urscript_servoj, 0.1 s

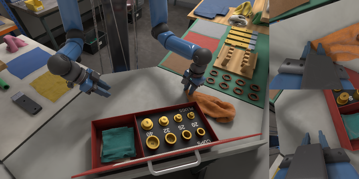R joints -4 17 94 41 -104 -75, 525 -44 118, -2 64 -77, 100 3 1, 32. L joints 22 11 91 0 -102 94, 476 379 14, 1 1 -100, 90 44 1, 25. Torso joints 667. Base. Camera 947 58 625, -64 4 -77, 8 100 -2
servoj([-0.0636, 0.2897, 1.6349, 0.7239, -1.8154, -1.3173]) # right
rq_move(168) # right
servoj([0.3899, 0.1999, 1.5945, -0.0040, -1.7845, 1.6327]) # left
rq_move(186) # left
set_torso([0.667])
set_base([0.000, 0.000, 0.0000])

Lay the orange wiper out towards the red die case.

servoj([-0.0639, 0.2909, 1.6333, 0.7237, -1.8153, -1.3170]) # right
servoj([0.3313, 0.1500, 1.6504, 0.0014, -1.7932, 1.7786]) # left
rq_move(185) # left
